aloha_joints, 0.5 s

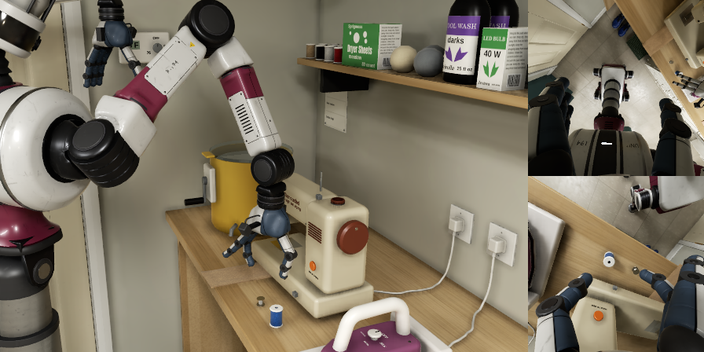R joints 132 8 -43 127 -111 31 -3, 306 -455 1018, 1 6 -100, 19 98 6, 70, tips 0 -45 144, 23 98 133, 0 43 146, -23 101 131. L joints 137 11 84 85 136 97 -16, 389 -14 1398, 0 0 -100, 0 -100 0, 126, tips 0 76 145, 23 -74 147, 0 -74 147, -23 -74 147. Torso joints 334. Camera -707 -878 1561, 88 37 -29, 39 -92 0
[2.400, 0.200, 1.458, 1.489, 2.374, 1.699, -0.275, 1.00, 0.000, 0.076, 0.145, 0.023, -0.074, 0.147, 0.000, -0.074, 0.147, -0.023, -0.074, 0.147, 2.309, 0.148, -0.746, 2.225, -1.932, 0.534, -0.045, 0.55, 0.000, -0.045, 0.144, 0.023, 0.098, 0.133, 0.000, 0.043, 0.146, -0.023, 0.101, 0.131, 0.334]

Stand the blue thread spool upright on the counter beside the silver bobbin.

done
